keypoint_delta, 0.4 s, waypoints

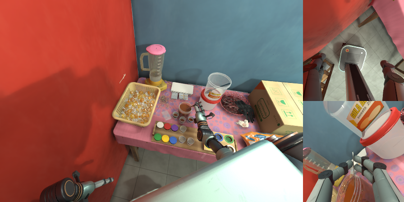R 314 744 554, 4 7 100, 67 73 -8, 0, tips 0 -9 145, 12 8 146, -12 8 146. L -249 733 63, 15 98 12, 83 -19 52, 126, tips 0 75 145, 12 -74 147, -12 -74 147. Base. Camera 863, 0 79 62, 100 0 0

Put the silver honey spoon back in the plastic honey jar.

R500500500483481502519519498t500486500i500514500m500513500 L500500500 B500500500
